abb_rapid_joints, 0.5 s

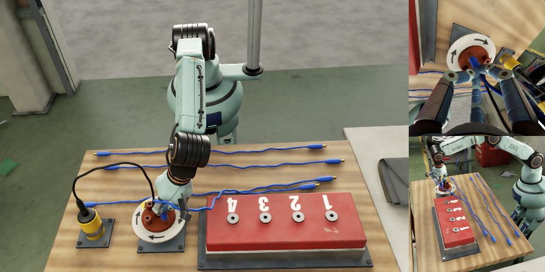R joints -1 47 54 -23 77 105, 630 -78 169, -5 -37 -93, -13 -92 38, 0, tips 0 -2 143, 10 4 146, -10 4 147. Torso joints 285. Base. Camera 1177 102 960, -72 -7 -69, -3 100 -7
MoveAbsJ [-1.4,46.6,53.8,-22.5,77.1,105.2], vmax, fine, tool0;
g_MoveTo 0.0;
Set_thumb [0.0,-2.1,143.2];
Set_index [10.0,4.2,146.3];
Set_middle [-9.9,4.1,146.7];
Set_torso [284.9];
Set_base [0.0,0.0,0.0];

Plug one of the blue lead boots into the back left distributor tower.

MoveAbsJ [-1.4,46.4,53.7,-22.5,77.4,105.1], vmax, fine, tool0;
g_MoveTo 6.9;
Set_thumb [0.0,-17.6,145.5];
Set_index [13.9,7.8,144.5];
Set_middle [-13.8,7.8,144.7];
Set_base [-0.1,0.0,0.0];
